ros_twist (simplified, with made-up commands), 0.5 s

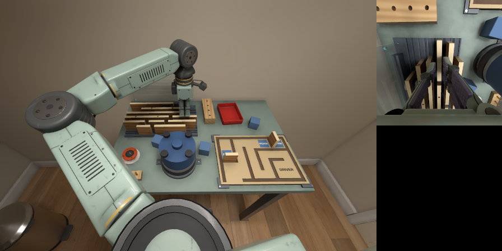R 700 -117 98, 0 0 -100, -98 22 0, 16. Base. Head -14 49. Camera 232 -19 543, 64 -16 -75, -24 -97 0

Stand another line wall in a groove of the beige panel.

twist: {linear: {x: 0.000, y: 0.000, z: -0.063}, angular: {x: 0.00, y: 0.00, z: 0.00}}
gripper: {position: 0.016}
cmd_vel: {linear: {x: 0.000, y: 0.000}, angular: {z: 0.000}}
head: {pan: 0.00, tilt: 0.00}
